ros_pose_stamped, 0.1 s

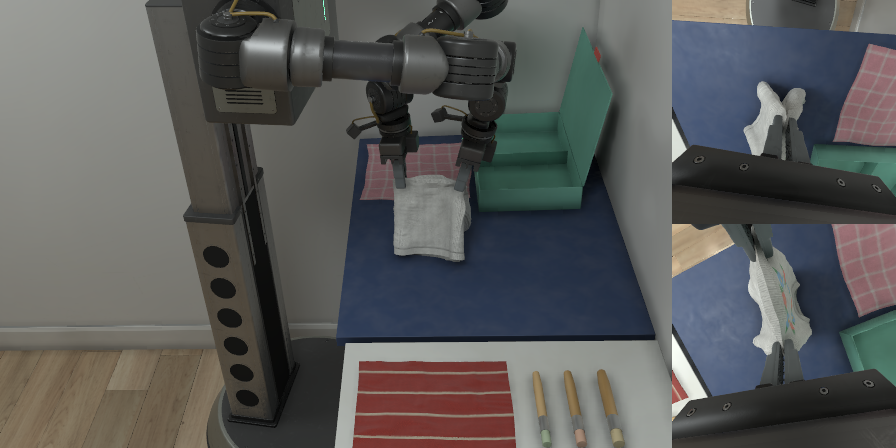R 407 25 160, -26 0 -97, 2 100 0, 4. L 282 25 159, 7 0 -100, 2 100 0, 7. Base. Camera 579 -1413 1093, -25 78 -57, 97 24 -9
right_pose: {position: {x: 0.4072, y: 0.0245, z: 0.1603}, orientation: {x: -0.010, y: -0.992, z: -0.001, w: 0.130}}
right_gripper: {position: 0.0041}
left_pose: {position: {x: 0.2817, y: 0.0254, z: 0.1591}, orientation: {x: 0.008, y: 0.999, z: -0.002, w: 0.034}}
left_gripper: {position: 0.0068}
base: {forward: 0.0000, left: 0.0000, turn_left: 0.000}

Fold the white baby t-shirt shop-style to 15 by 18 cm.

right_pose: {position: {x: 0.4085, y: 0.0223, z: 0.1792}, orientation: {x: -0.044, y: -0.990, z: -0.007, w: 0.133}}
right_gripper: {position: 0.0000}
left_pose: {position: {x: 0.2835, y: 0.0316, z: 0.1780}, orientation: {x: 0.043, y: 0.999, z: -0.003, w: 0.034}}
left_gripper: {position: 0.0049}
